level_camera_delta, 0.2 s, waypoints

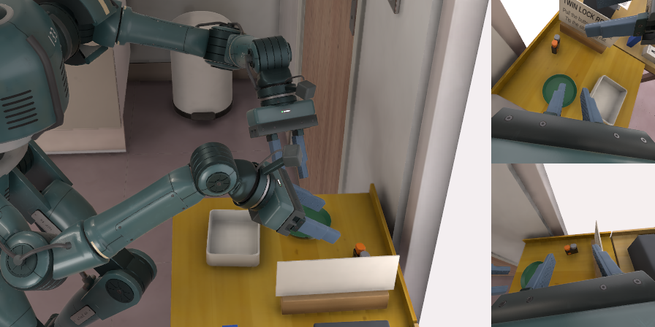R 127 782 895, 80 58 16, 21 -2 -98, 68. L 87 807 1043, 19 78 -59, -93 -4 -36, 28. Base. Camera 920, 0 60 80, 100 -1 0

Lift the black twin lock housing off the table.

R539520514502498499500 L509501493505490500500 B500500500
